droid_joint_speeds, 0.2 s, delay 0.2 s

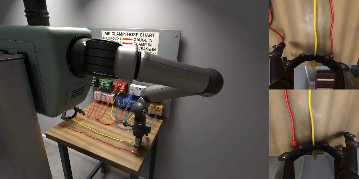R joints 71 62 -113 129 -59 -34 142, 315 -270 17, 6 1 -100, 99 12 7, 0, tips 0 -10 127, 23 86 141, 0 7 130, -23 88 140. L joints 76 55 -115 131 -63 -34 150, 318 229 36, 7 -2 -100, -98 19 -7, 0, tips 0 10 128, 23 -84 141, 0 -7 130, -23 -86 142. Torso joints 865. Base. Camera -295 -495 604, 85 37 -37, 41 -91 3

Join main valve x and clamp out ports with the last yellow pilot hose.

[0.40, 0.06, -0.03, 0.25, -0.18, 0.21, -0.24, 1.00, 0.000, 0.000, 0.000, 0.000, -0.005, 0.000, 0.000, 0.000, 0.000, 0.000, -0.011, 0.005, 0.33, 0.27, 0.27, 0.34, 0.06, 0.25, -0.87, 1.00, 0.000, 0.010, 0.011, 0.000, 0.007, 0.004, 0.000, -0.017, 0.018, 0.000, 0.007, 0.002, 0.000, 0.000, 0.000, 0.00]
